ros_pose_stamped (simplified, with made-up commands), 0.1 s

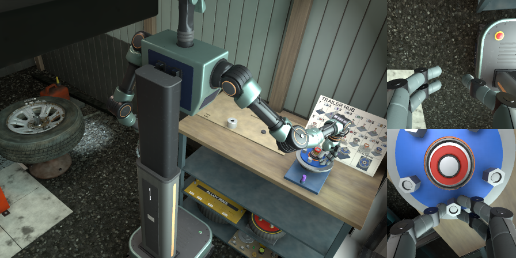R 434 -599 976, 0 0 -100, 86 -51 0, 13, tips 0 -15 145, 12 16 147, -12 14 146. L 104 330 659, -2 12 -99, -8 -99 -12, 30, tips 0 24 145, 12 -23 147, -12 -23 147. Base. Camera -889 -731 2028, 64 45 -62, 61 -79 6
right_pose: {position: {x: 0.4336, y: -0.5989, z: 0.9762}, orientation: {x: 0.868, y: 0.497, z: -0.002, w: 0.000}}
right_gripper: {position: 0.0127}
right_thumb: {thumb_x: 0.0000, thumb_y: -0.0146, thumb_z: 0.1454}
right_index: {index_x: 0.0115, index_y: 0.0163, index_z: 0.1469}
right_middle: {middle_x: -0.0115, middle_y: 0.0143, middle_z: 0.1464}
left_pose: {position: {x: 0.1043, y: 0.3300, z: 0.6594}, orientation: {x: -0.997, y: 0.041, z: 0.011, w: 0.061}}
left_gripper: {position: 0.0295}
left_thumb: {thumb_x: 0.0000, thumb_y: 0.0240, thumb_z: 0.1454}
left_index: {index_x: 0.0115, index_y: -0.0227, index_z: 0.1467}
left_middle: {middle_x: -0.0115, middle_y: -0.0227, middle_z: 0.1467}
base: {forward: 0.0000, left: 0.0000, turn_left: 0.000}

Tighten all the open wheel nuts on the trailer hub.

right_pose: {position: {x: 0.4332, y: -0.5989, z: 0.9761}, orientation: {x: 0.868, y: 0.497, z: -0.002, w: 0.000}}
right_gripper: {position: 0.0000}
right_thumb: {thumb_x: 0.0000, thumb_y: -0.0025, thumb_z: 0.1404}
right_index: {index_x: 0.0115, index_y: 0.0070, index_z: 0.1433}
right_middle: {middle_x: -0.0115, middle_y: 0.0053, middle_z: 0.1434}
left_pose: {position: {x: 0.1041, y: 0.3300, z: 0.6594}, orientation: {x: -0.997, y: 0.041, z: 0.011, w: 0.061}}
left_gripper: {position: 0.0297}
left_thumb: {thumb_x: 0.0000, thumb_y: 0.0243, thumb_z: 0.1455}
left_index: {index_x: 0.0115, index_y: -0.0230, index_z: 0.1468}
left_middle: {middle_x: -0.0115, middle_y: -0.0230, middle_z: 0.1468}
